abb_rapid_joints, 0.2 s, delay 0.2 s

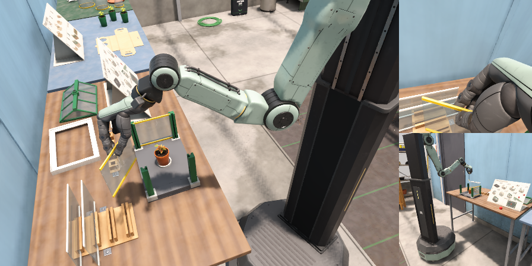R joints 29 13 112 -3 -81 37, 617 -261 308, 35 17 -92, 51 -86 4, 0, tips 19 46 148, 31 62 150, 8 64 150, -13 51 68. Torso joints 833. Base. Camera 743 343 857, -42 -61 -67, -79 61 -6
MoveAbsJ [28.5,13.2,112.3,-2.9,-81.0,37.2], vmax, fine, tool0;
g_MoveTo 0.0;
Set_thumb [19.1,45.7,148.4];
Set_index [31.3,62.3,150.3];
Set_middle [7.9,64.1,149.6];
Set_ring [-13.4,51.4,67.6];
Set_torso [833.1];
Set_base [0.0,0.0,0.0];

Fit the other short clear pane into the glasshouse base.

MoveAbsJ [24.3,10.4,120.7,-17.3,-90.3,52.0], vmax, fine, tool0;
Set_thumb [21.2,66.1,141.4];
Set_index [28.4,52.0,146.2];
Set_middle [6.8,55.4,145.6];
Set_ring [-13.3,50.5,68.0];
Set_base [0.2,0.0,0.0];
